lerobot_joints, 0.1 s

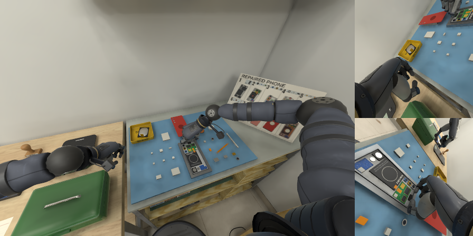R joints 91 53 -113 101 116 -40 -69, 494 -179 916, 18 -2 -98, -11 99 -4, 10, tips 18 29 107, 18 64 108, 6 44 67, -10 41 59, -22 41 54. L joints 82 63 -98 133 46 -58 57, 440 168 969, 0 0 -100, -90 43 0, 6, tips 18 -32 106, 18 -61 108, 7 -43 74, -10 -40 66, -21 -39 59. Torso joints 740. Base. Camera 131 -20 1457, 71 -18 -68, -24 -97 0
{"right_j1.pos": 90.8, "right_j2.pos": 53.3, "right_j3.pos": -113.5, "right_j4.pos": 101.5, "right_j5.pos": 115.6, "right_j6.pos": -40.3, "right_j7.pos": -69.4, "right_grip.pos": 11, "right_thumb_x.pos": 17.6, "right_thumb_y.pos": 29.1, "right_thumb_z.pos": 106.6, "right_index_x.pos": 17.9, "right_index_y.pos": 64.4, "right_index_z.pos": 108.0, "right_middle_x.pos": 6.4, "right_middle_y.pos": 44.3, "right_middle_z.pos": 66.9, "right_ring_x.pos": -9.6, "right_ring_y.pos": 41.4, "right_ring_z.pos": 59.4, "right_little_x.pos": -21.7, "right_little_y.pos": 41.0, "right_little_z.pos": 54.1, "left_j1.pos": 82.2, "left_j2.pos": 63.0, "left_j3.pos": -98.4, "left_j4.pos": 133.1, "left_j5.pos": 46.1, "left_j6.pos": -57.5, "left_j7.pos": 56.9, "left_grip.pos": 6, "left_thumb_x.pos": 17.6, "left_thumb_y.pos": -31.8, "left_thumb_z.pos": 106.3, "left_index_x.pos": 18.2, "left_index_y.pos": -61.4, "left_index_z.pos": 108.1, "left_middle_x.pos": 6.6, "left_middle_y.pos": -43.3, "left_middle_z.pos": 73.9, "left_ring_x.pos": -10.1, "left_ring_y.pos": -40.2, "left_ring_z.pos": 65.8, "left_little_x.pos": -21.0, "left_little_y.pos": -38.9, "left_little_z.pos": 59.5, "t1.pos": 740.0, "forward.pos": 0.0, "left.pos": 0.0, "turn_left.pos": 0.0}

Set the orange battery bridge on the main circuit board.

{"right_j1.pos": 92.0, "right_j2.pos": 53.3, "right_j3.pos": -112.4, "right_j4.pos": 101.2, "right_j5.pos": 116.2, "right_j6.pos": -42.2, "right_j7.pos": -68.8, "right_grip.pos": 10, "right_thumb_x.pos": 17.6, "right_thumb_y.pos": 29.1, "right_thumb_z.pos": 106.6, "right_index_x.pos": 17.9, "right_index_y.pos": 63.9, "right_index_z.pos": 107.7, "right_middle_x.pos": 6.4, "right_middle_y.pos": 44.2, "right_middle_z.pos": 72.1, "right_ring_x.pos": -9.6, "right_ring_y.pos": 40.3, "right_ring_z.pos": 64.5, "right_little_x.pos": -21.7, "right_little_y.pos": 39.3, "right_little_z.pos": 57.7, "left_j1.pos": 82.2, "left_j2.pos": 63.0, "left_j3.pos": -98.4, "left_j4.pos": 133.1, "left_j5.pos": 46.1, "left_j6.pos": -57.5, "left_j7.pos": 56.9, "left_grip.pos": 6, "left_thumb_x.pos": 17.8, "left_thumb_y.pos": -32.1, "left_thumb_z.pos": 106.3, "left_index_x.pos": 18.2, "left_index_y.pos": -61.3, "left_index_z.pos": 108.0, "left_middle_x.pos": 6.5, "left_middle_y.pos": -43.7, "left_middle_z.pos": 73.5, "left_ring_x.pos": -10.2, "left_ring_y.pos": -40.4, "left_ring_z.pos": 65.4, "left_little_x.pos": -20.7, "left_little_y.pos": -38.8, "left_little_z.pos": 59.6, "t1.pos": 740.1, "forward.pos": 0.0, "left.pos": 0.0, "turn_left.pos": 0.0}
